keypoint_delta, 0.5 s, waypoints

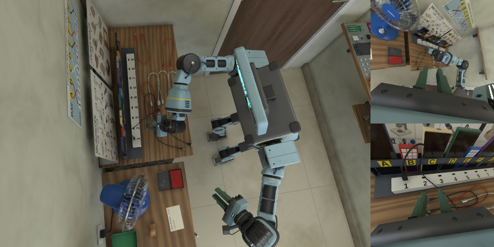R -47 1337 380, -69 69 23, -5 -35 94, 27. L 242 1005 13, -55 53 65, 20 -67 72, 22. Base. Camera 1436, 11 95 28, 99 -11 0

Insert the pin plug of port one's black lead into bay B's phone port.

R461443560638560512605564506 L500500500 B500500500
